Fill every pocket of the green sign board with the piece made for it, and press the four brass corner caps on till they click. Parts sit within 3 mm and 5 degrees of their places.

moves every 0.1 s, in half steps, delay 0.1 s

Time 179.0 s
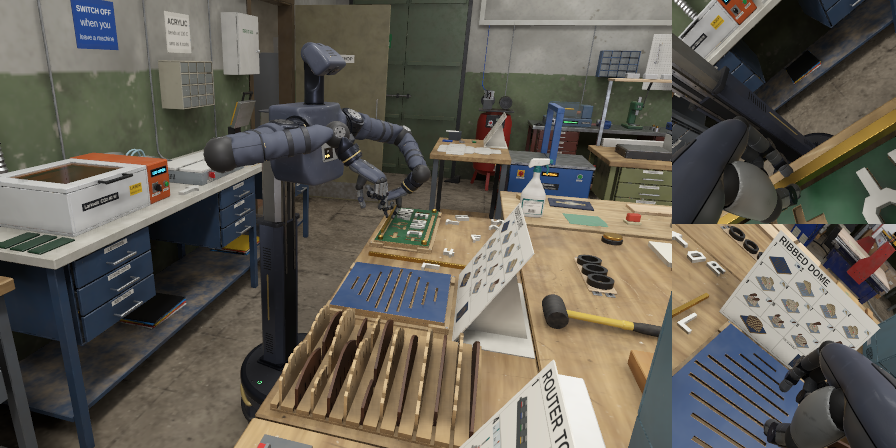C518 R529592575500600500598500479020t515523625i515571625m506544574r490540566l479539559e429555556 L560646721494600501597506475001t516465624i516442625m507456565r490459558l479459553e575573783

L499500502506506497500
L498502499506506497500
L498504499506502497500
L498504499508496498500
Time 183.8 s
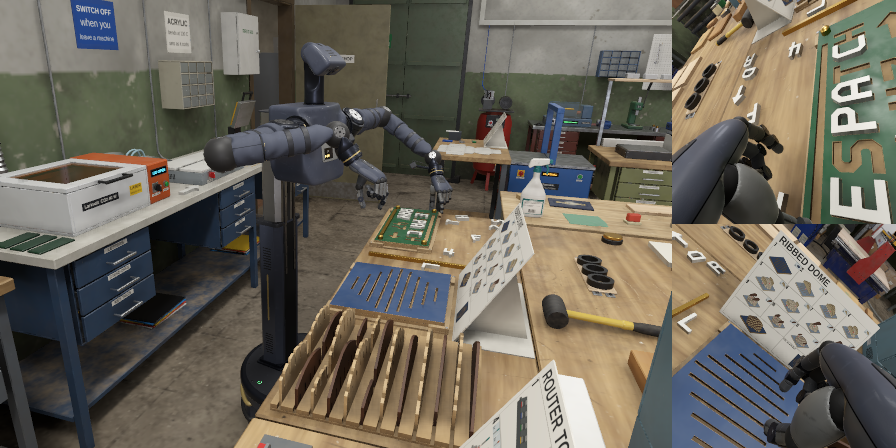C518 R529592575500600500598500479020t515523625i515571625m506544574r490540566l479539559e429555556 L615641736500600499461501592052t515499624i515408625m506456574r490460566l479461559e554554803

L546504501499442497500
L540504498499446497500
L538508499500448500500
L538514499500450500500
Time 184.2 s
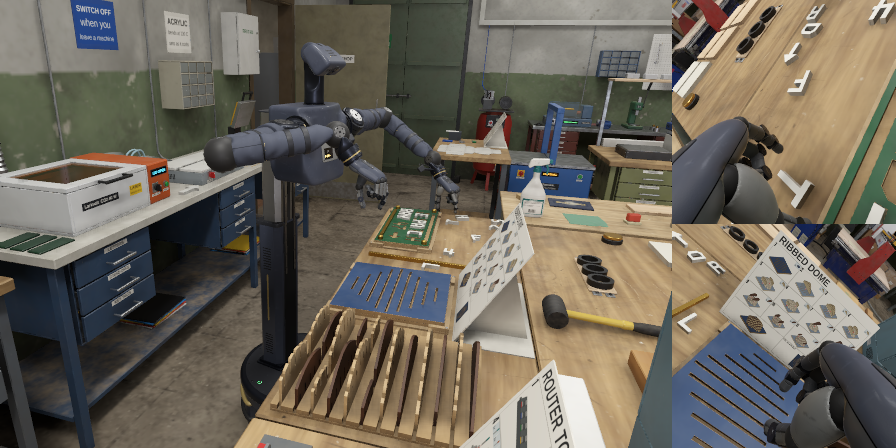C518 R529592575500600500598500479020t515523625i515571625m506544574r490540566l479539559e429555556 L624642736500600499426501567052t515499624i515408625m506456574r490460566l479461559e556556802

L537516500501450498500
L528520500501454498500
L516522500501460498500
L507516500501476498500
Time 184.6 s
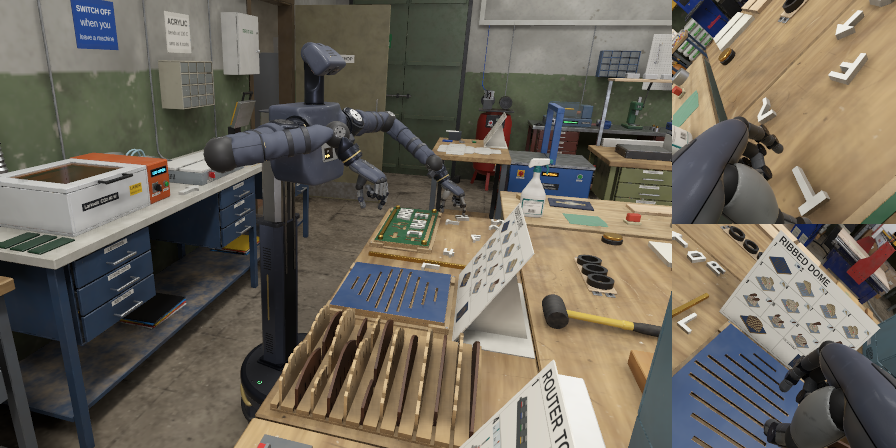C518 R529592575500600500598500479020t515523625i515571625m506544574r490540566l479539559e429555556 L630646737501600499409501542052t515499624i515408625m506456574r490460566l479461559e559559800

hold
L498500499500498500500
L498500499
Lt500498500i500504500
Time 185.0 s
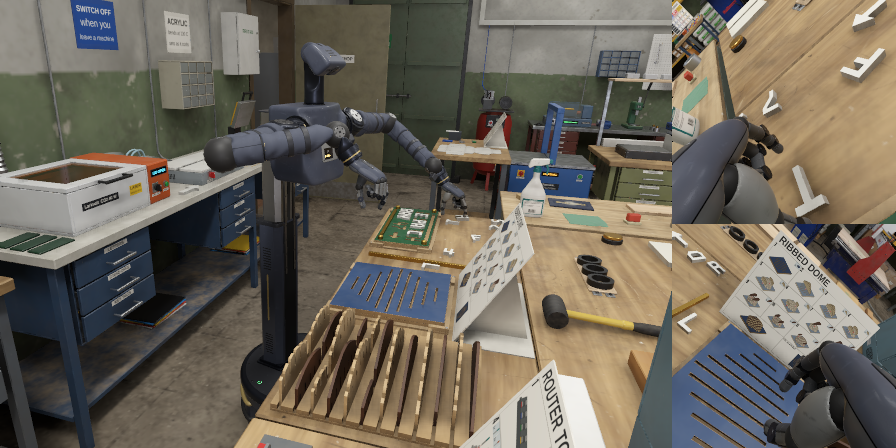C518 R529592575500600500598500479020t515523625i515571625m506544574r490540566l479539559e429555556 L631647737502600499406502535052t515499624i515408625m506456574r490460566l479461559e560561799

L500512500t500495500i500506500
L497524501i500506500
L497528501t500495500i500506500
L500526500t500496500i500506500
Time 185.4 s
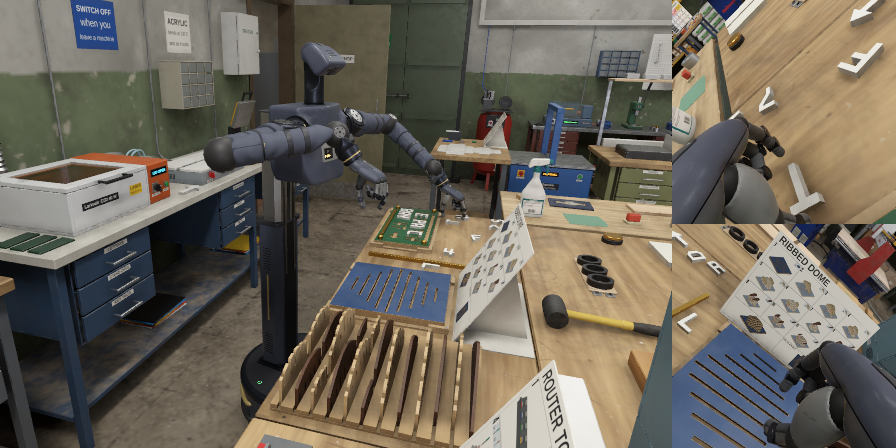C518 R529592575500600500598500479020t515523625i515571625m506544574r490540566l479539559e429555556 L630651737501600499406502535044t515494624i515414625m506456574r490460566l479461559e561562798

L500522500t500496500i500506500
L500516500t500496500i500506500
L500508500t500496500i500505500
L500504500t500496500i500505500
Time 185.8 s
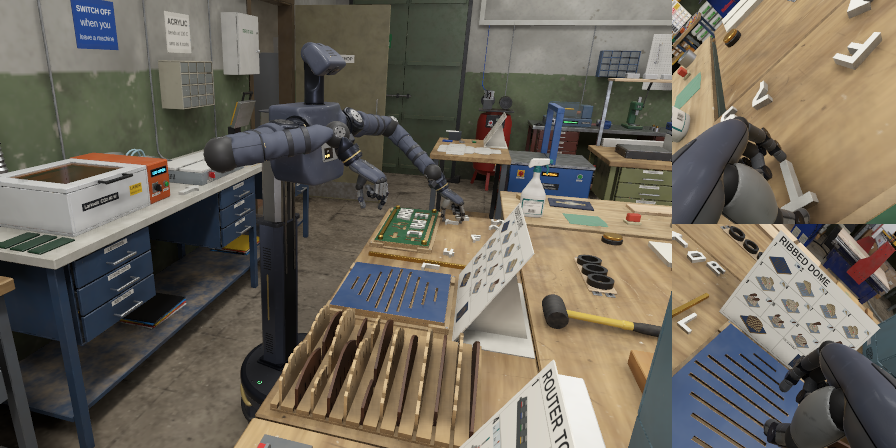C518 R529592575500600500598500479020t515523625i515571625m506544574r490540566l479539559e429555556 L631655736501600499406502535036t515490624i515421625m506456574r490460566l479461559e562564797

Lt500497500i500503500m500500499
Lt501493500i501507500m501500497r500499498l500500498
Lt501492499i501508499r500500497
Lt501491499i501510499m500500497r500500497l501500497
Lm500500497r500500497
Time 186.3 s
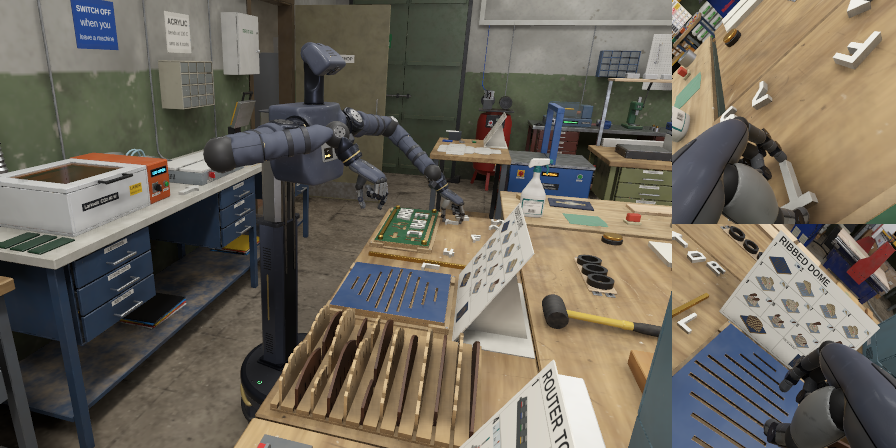C518 R529592575500600500598500479020t515523625i515571625m506544574r490540566l479539559e429555556 L631655737502600499406502535035t515489624i515422625m507456572r490460564l479460558e562565797

Lt501491500m500500497r500500497l501500498
L500492500m500500497r500500497l500500498
L500480500500502500500
L500466500500512500500m500500497r500499497l500500498
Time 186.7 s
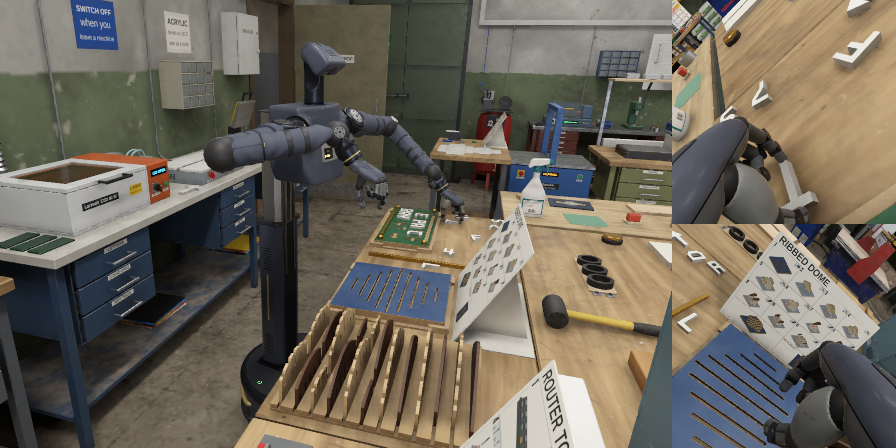C518 R529592575500600500598500479020t515523625i515571625m506544574r490540566l479539559e429555556 L631654737501600499407502536035t515489624i515423625m506456568r490460560l479460555e562564797

L497458498500528500500
L489460491500540500500t500490499m500500497r500499498l500499498
L483466486500548500500
L479470481500554500500m500499498r499499499
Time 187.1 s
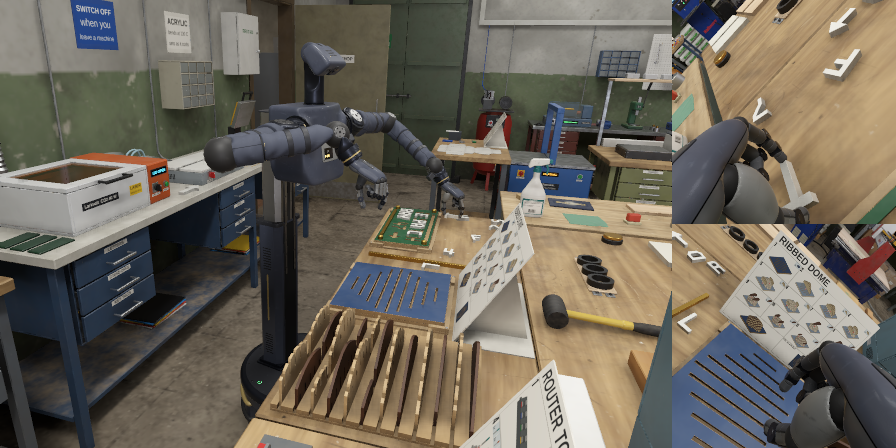C518 R529592575500600500598500479020t515523625i515571625m506544574r490540566l479539559e429555556 L629646735501600499417501556035t515489624i515422625m506456564r491459558l479460552e559559800

L476476477498556499500t500491499r499499499l500499499
L470484471500558500500
L465490468500562500500
L459494463499570502500r500499499
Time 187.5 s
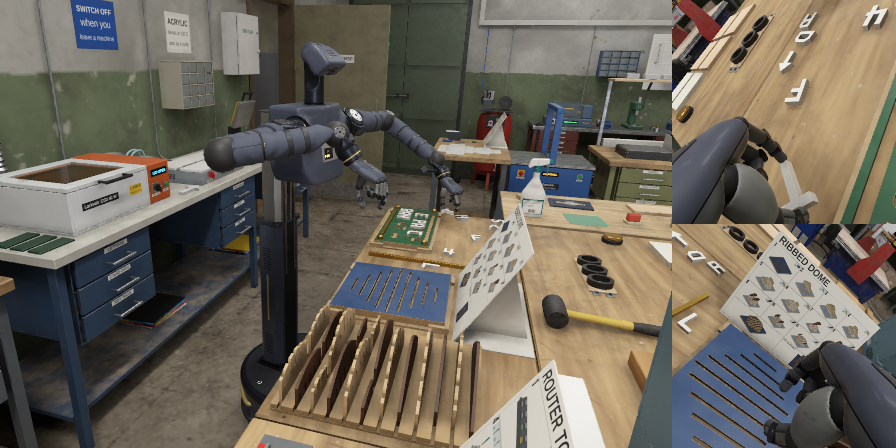C518 R529592575500600500598500479020t515523625i515571625m506544574r490540566l479539559e429555556 L624642731501600499442502582035t515489624i515422625m506455563r490458557l478459552e559558800

L456498461499576502500
L454498460500578500500
L454500460500578500500
L455500458499578502500
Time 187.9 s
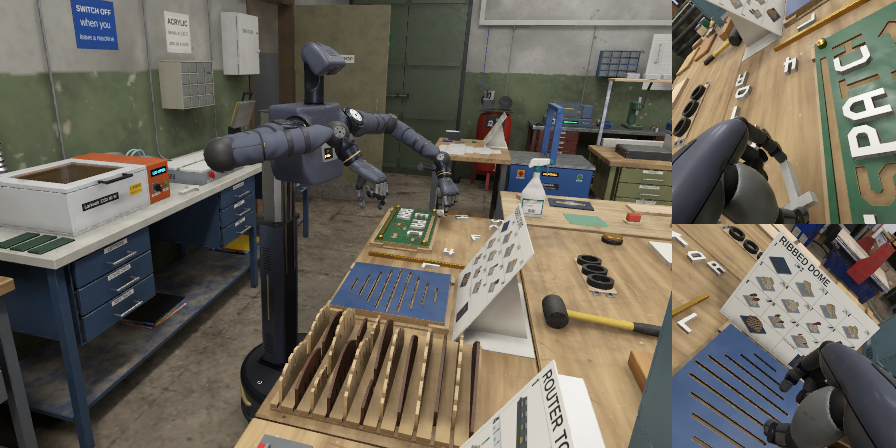C518 R529592575500600500598500479020t515523625i515571625m506544574r490540566l479539559e429555556 L613641722500600498501501600035t515489624i515422625m506455563r490458556l478459551e564564795

L454500460499578502500e538530462
L454498460500576500500e541526457
L456500461500576500500
L456500461500576500500
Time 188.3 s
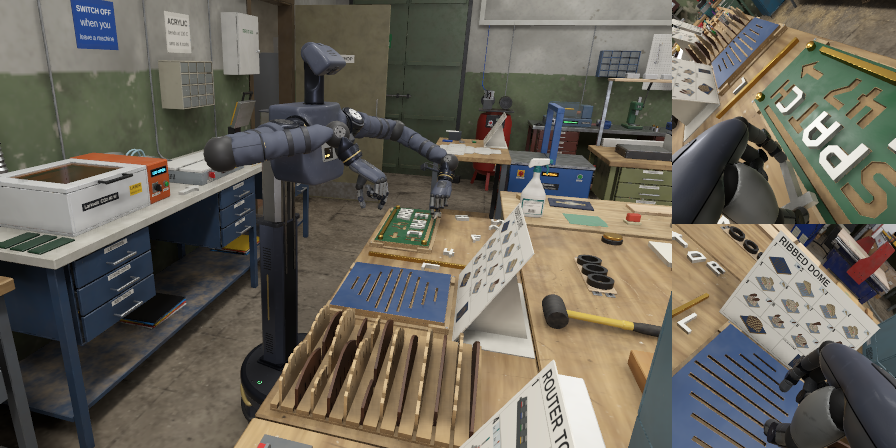C518 R529592575500600500598500479020t515523625i515571625m506544574r490540566l479539559e429555556 L603641713499600498556502583035t515489624i515422625m506455563r490458556l478459551e572571787

L457500459502576501500
L454502460502576501500
L454504460500576500500
L454506460500576500500e535524430
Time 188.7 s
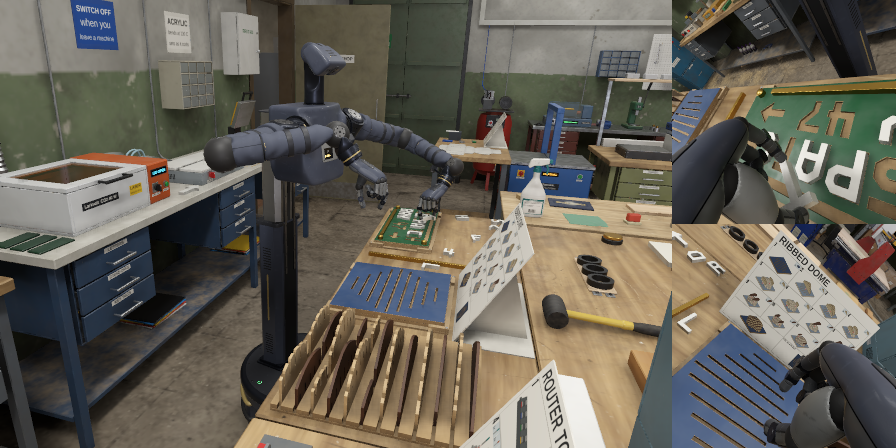C518 R529592575500600500598500479020t515523625i515571625m506544574r490540566l479539559e429555556 L595641705498600499589502545035t515489624i515422625m506455563r490458556l478459551e579576777

L457510462500572500500e534518429
L465518468502564501500
L476520477503552499500
L486518488500536500500
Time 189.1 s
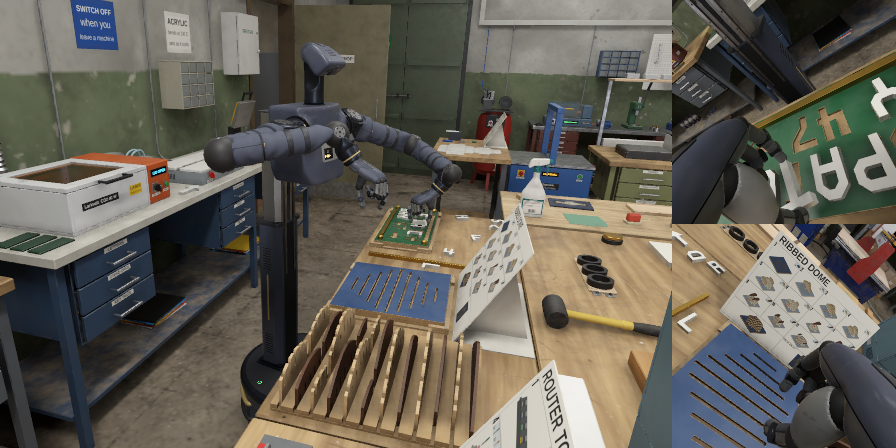C518 R529592575500600500598500479020t515523625i515571625m506544574r490540566l479539559e429555556 L585644696498600500599502487035t515489624i515422625m506455563r490458556l478459551e586582760

L493514496500522500500
L497508501500510500500
hold
L500500500
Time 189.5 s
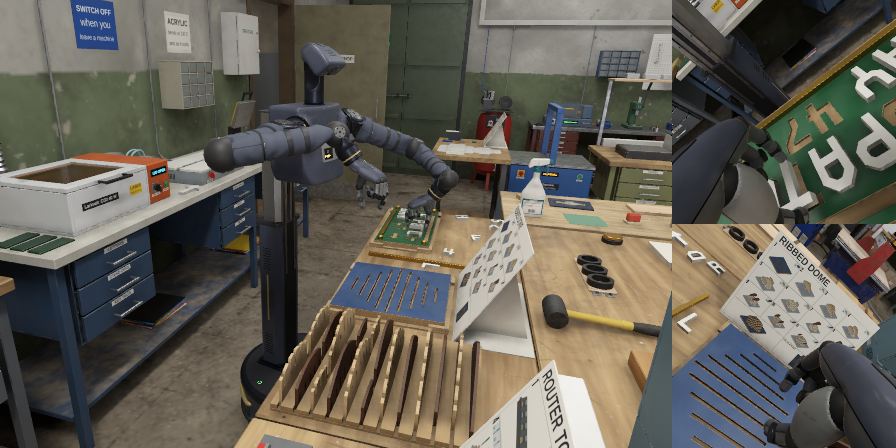C518 R529592575500600500598500479020t515523625i515571625m506544574r490540566l479539559e429555556 L584646695498600500596502473035t515489624i515422625m506455563r490458556l478459551e587583757

hold
L500502500
L497506501503498499500
L496510500504496498500
L497512501
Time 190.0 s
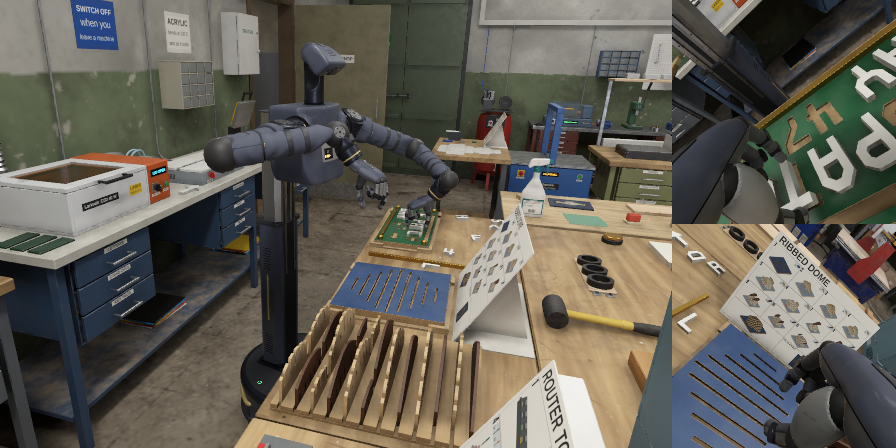C518 R529592575500600500598500479020t515523625i515571625m506544574r490540566l479539559e429555556 L584648695499600502597502475035t515489624i515422625m506455563r490458556l478459551e587583757

L499512502500500500500
L500510500
L500506500
L500504500
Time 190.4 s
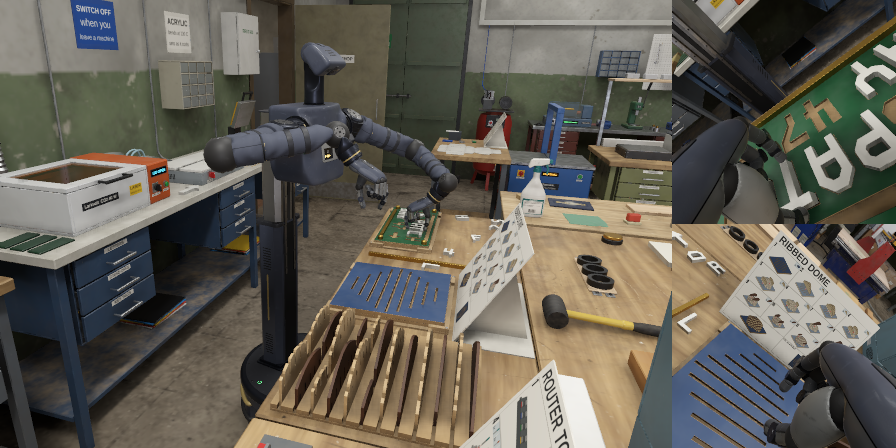C518 R529592575500600500598500479020t515523625i515571625m506544574r490540566l479539559e429555556 L583650696499600502597502475035t515489624i515422625m506455563r490458556l478459551e586584757

hold
hold
L500502500t500492500i500508499
Lt500497500i500503500
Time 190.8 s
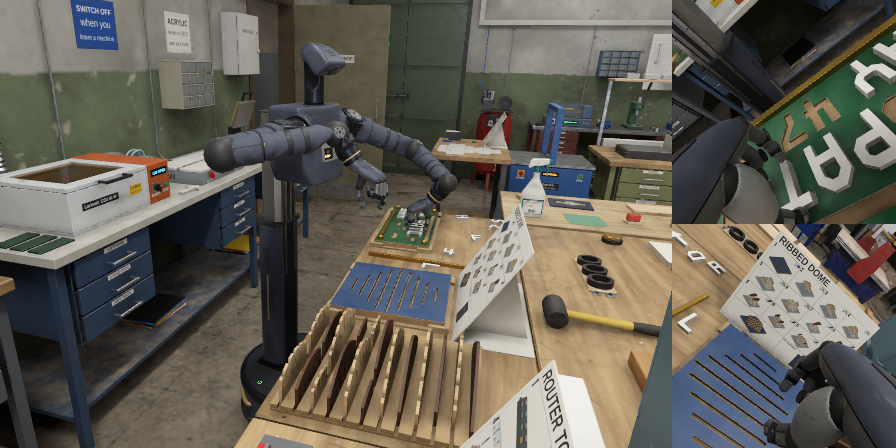C518 R529592575500600500598500479020t515523625i515571625m506544574r490540566l479539559e429555556 L583650696499600502597502475035t515489624i515422625m506455563r490458556l478459551e586584757

Lt500501500i500499500
L500498500t500502500i500498500
L500486500t500503500i500497500
L500474500t500504500i500496500
L500466500t500504500i500493500m500501504r500500503l500501502
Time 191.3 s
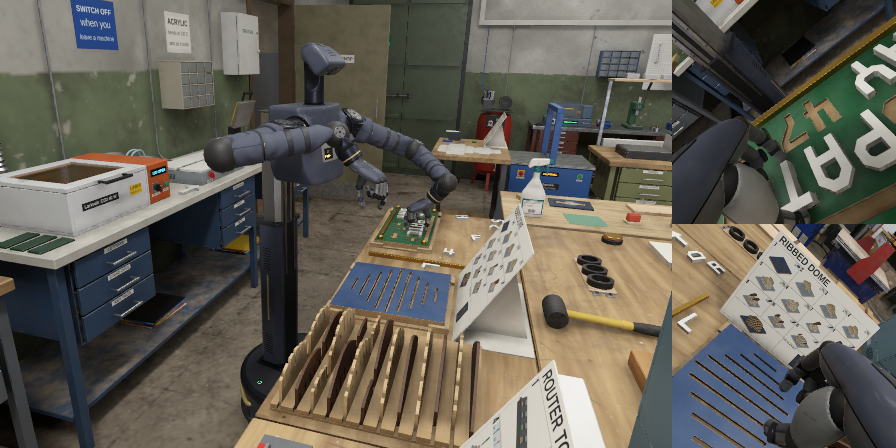C518 R529592575500600500598500479020t515523625i515571625m506544574r490540566l479539559e429555556 L584648696499600502597501475039t515492624i515419625m506455563r490458556l478459551e586583757

L500466500t500502500m500501507r500501504l501502505
L500478500m500502507r500503504l500501504
Lm500500506r500501505
Lm500500504l500500502
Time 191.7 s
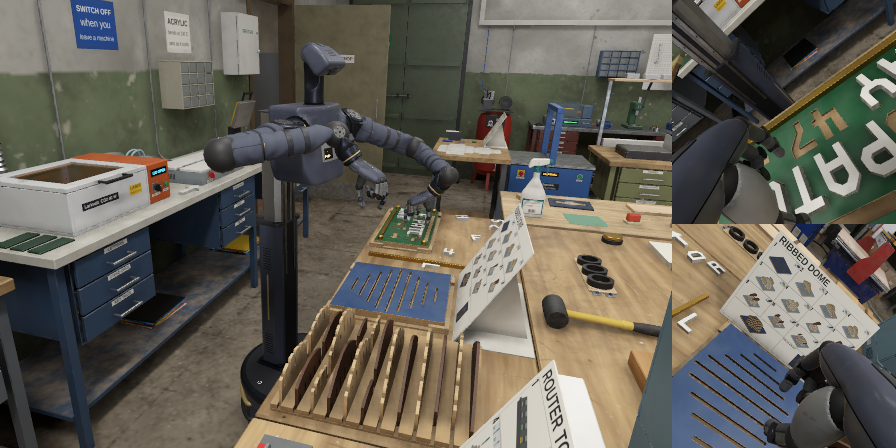C518 R529592575500600500598500479020t515523625i515571625m506544574r490540566l479539559e429555556 L583643695499600502597501475044t515494624i515413625m506457570r490460560l478460556e587582758

Lm500499503r500500504
L501500498500498500500t500504500i500495500r500500502
L512500491500484500500r500500502l500500502
L525500480500468500500i500496500
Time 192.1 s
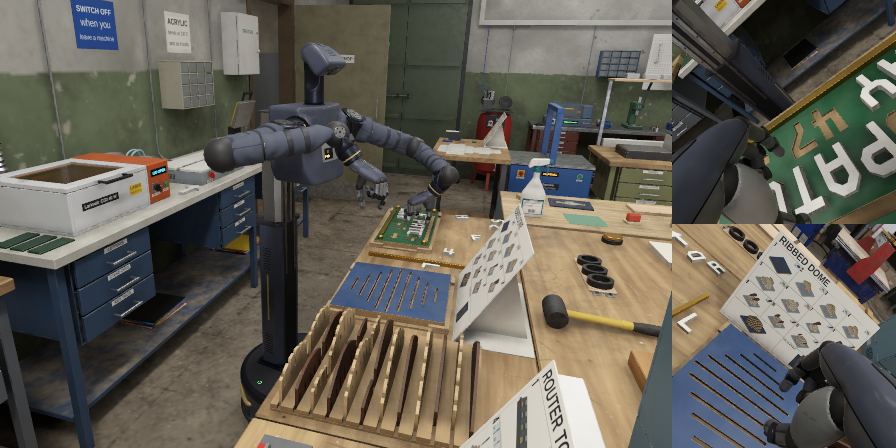C518 R529592575500600500598500479020t515523625i515571625m506544574r490540566l479539559e429555556 L584643695499600502597501477048t515496624i515410625m506456574r490460565l478460557e587582758

L540500467500450500500e504496493
L552500458500438500500l501500501
L559498453500428500500
L561498450498420499500l501501501
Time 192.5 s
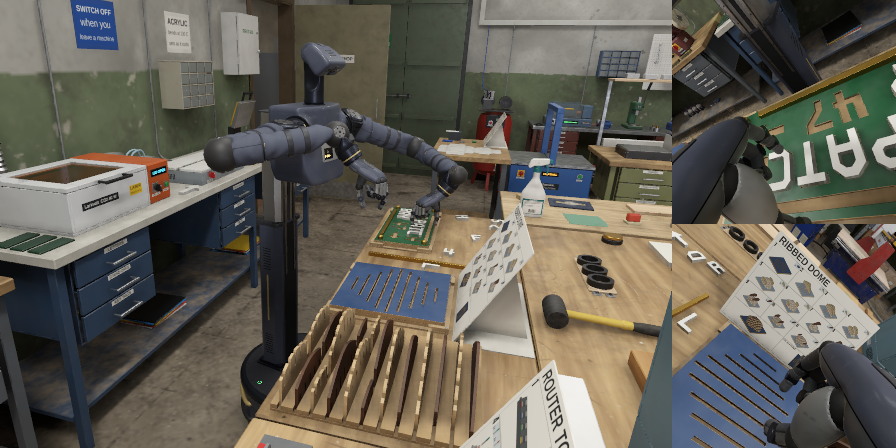C518 R529592575500600500598500479020t515523625i515571625m506544574r490540566l479539559e429555556 L593643688498600502599502517051t515498624i515408625m506456574r490459566l478460559e587582756

L564498449498418499500
L565498447498418499500e500500500
L565498447498418499500e501500498
L565498447499418497500e500498500
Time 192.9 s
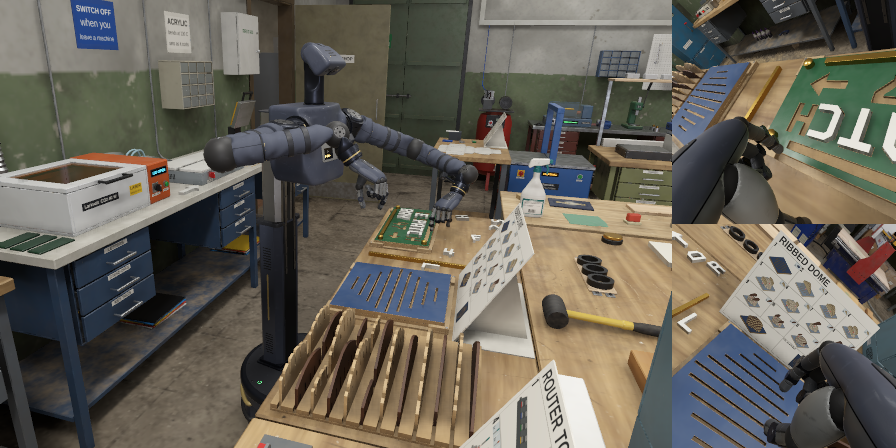C518 R529592575500600500598500479020t515523625i515571625m506544574r490540566l479539559e429555556 L607642676497600500571502571051t515498624i515408625m506456574r490460566l479461560e587583756

L565500447499418497500e502498497
L565498447499418497500
L563498446499418497500
L563498446499418497500
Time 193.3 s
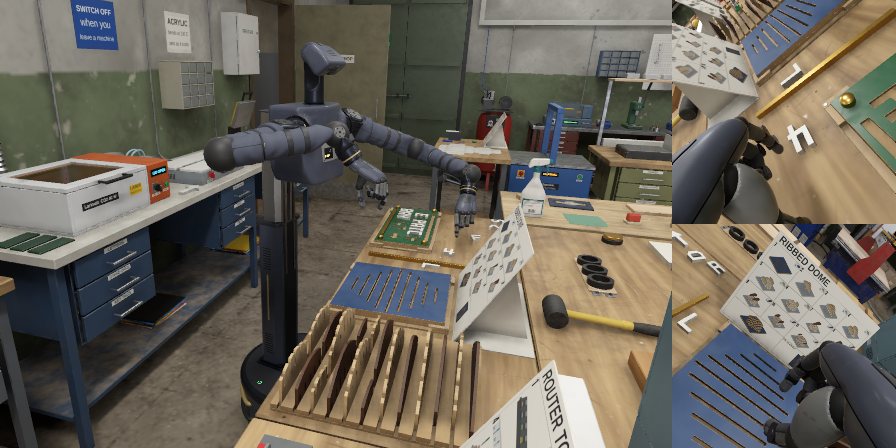C518 R529592575500600500598500479020t515523625i515571625m506544574r490540566l479539559e428555556 L622642665498600500517501599051t515498624i515408625m506456574r490460566l479461560e588582753

L563498446499418497500
L564498445499418497500
L564500445499418497500
L563502446500420496500
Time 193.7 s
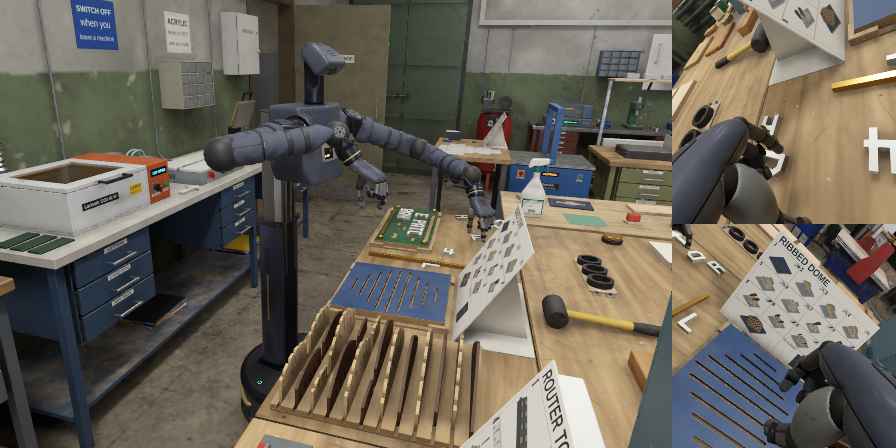C518 R529592575500600500598500479020t515523625i515571625m506544574r490540566l479539559e429555556 L636642653499600499457500590051t515498624i515408625m506456574r490460566l479461560e591581744

L557512452500426496500e507504423
L549518459500432496500
L533522471502446497500
L516524484501462498500
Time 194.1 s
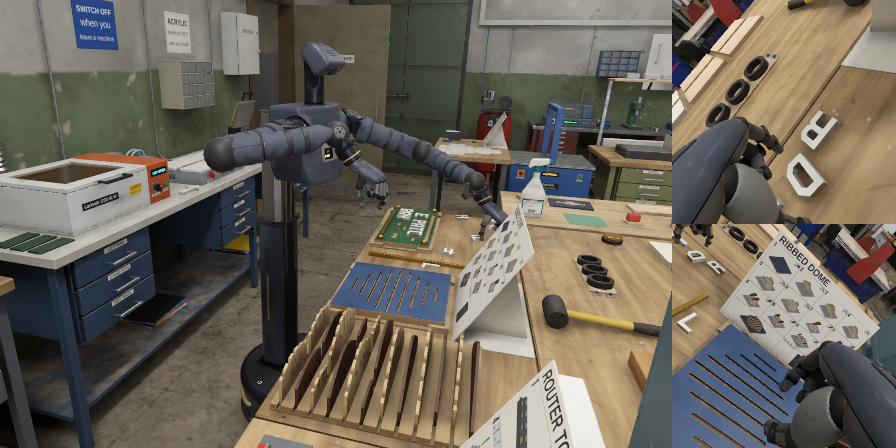C518 R529592575500600500598500479020t515523625i515571625m506544574r490540566l479539559e429555556 L647645644500600499417501556051t515498624i515408625m506456574r490460566l479461560e591583728

L507518495499480497500
hold
hold
hold
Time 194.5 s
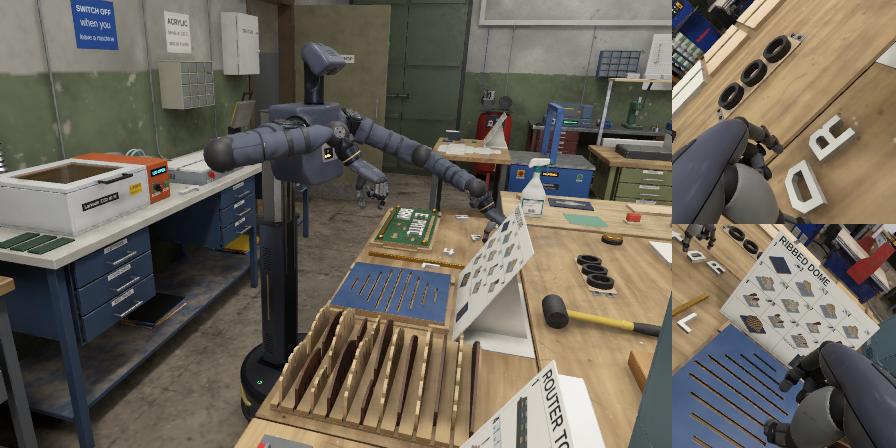C518 R529592575500600500598500479020t515523625i515571625m506544574r490540566l479539559e429555556 L649648642501600499411502545051t515498624i515408625m506456574r490460566l479461560e590585725

L500512500503498499500t500495500i500504500
L500524500
L499528502t500495500i500505500
L499524502t500495500i500505500
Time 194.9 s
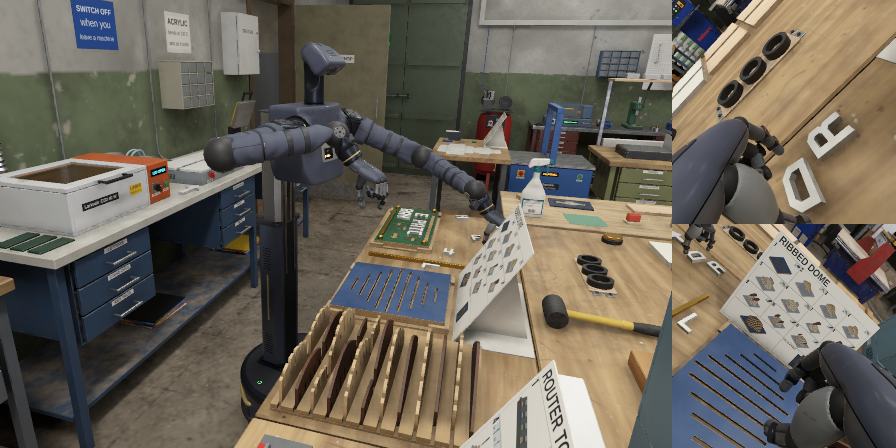C518 R529592575500600500598500479020t515523625i515571625m506544574r490540566l479539559e429555556 L649651643502600500410501544045t515494624i515412625m506456574r490460566l479461560e590586724

L499520502t500495500i500505500
L500514500t500495500i500505500
L498508499t500496500i500505500
L500504500t500497500i500505500
